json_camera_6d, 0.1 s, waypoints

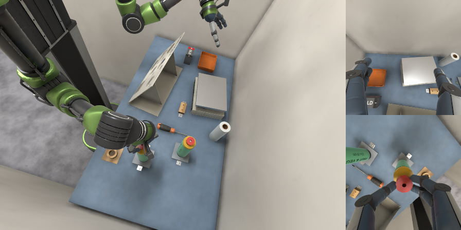R -115 110 591, -16 45 88, -86 37 -35, 26, tips 0 -21 144, 12 22 146, -12 21 146. L 227 -388 747, 57 55 61, -31 83 -46, 126, tips 0 75 145, 12 -74 147, -12 -74 147. Base. Camera 815, 13 -45 -88
{"right": {"position": [-0.115, 0.110, 0.591], "rotation": [0.479, 0.813, -0.331, -0.863, 0.367, -0.348], "gripper": 0.026, "thumb": [0.000, -0.021, 0.144], "index": [0.012, 0.022, 0.146], "middle": [-0.012, 0.021, 0.146]}, "left": {"position": [0.227, -0.388, 0.747], "rotation": [0.763, -0.077, -0.642, -0.305, 0.832, -0.463], "gripper": 0.126, "thumb": [0.000, 0.075, 0.145], "index": [0.012, -0.074, 0.147], "middle": [-0.012, -0.074, 0.147]}, "base": [0.000, 0.000, 0.000]}

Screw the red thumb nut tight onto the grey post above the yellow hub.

{"right": {"position": [-0.117, 0.114, 0.601], "rotation": [0.479, 0.812, -0.332, -0.863, 0.367, -0.347], "gripper": 0.012, "thumb": [0.000, -0.009, 0.140], "index": [0.012, 0.010, 0.142], "middle": [-0.012, 0.012, 0.143]}, "left": {"position": [0.227, -0.388, 0.747], "rotation": [0.765, -0.075, -0.640, -0.306, 0.832, -0.462], "gripper": 0.126, "thumb": [0.000, 0.075, 0.145], "index": [0.012, -0.074, 0.147], "middle": [-0.012, -0.074, 0.147]}, "base": [0.000, 0.000, 0.000]}
